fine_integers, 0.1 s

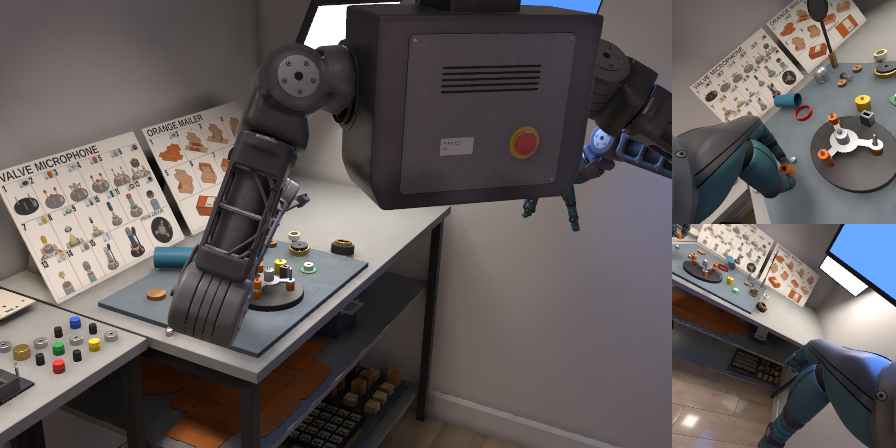R 330 -418 168, 0 0 -100, 86 50 1, 96, tips 15 -12 123, 21 106 124, 4 106 125, -13 107 122. L 342 274 112, -1 1 -100, -84 -55 0, 4, tips 16 -32 124, 16 -59 125, 7 -44 64, -10 -42 57. Base. Camera -975 498 738, 89 -28 -37, -29 -96 3
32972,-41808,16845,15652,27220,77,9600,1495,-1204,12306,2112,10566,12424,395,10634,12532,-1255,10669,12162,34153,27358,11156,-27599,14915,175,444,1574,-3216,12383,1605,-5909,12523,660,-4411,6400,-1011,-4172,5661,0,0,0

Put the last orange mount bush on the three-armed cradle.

32987,-41845,16826,15653,27219,84,9600,1492,-1200,12307,2112,10562,12425,393,10631,12533,-1256,10666,12164,37045,22334,11149,-26555,16825,58,0,1616,-4241,12079,1756,-4880,12193,660,-4512,6216,-1011,-4270,5570,4,1,0
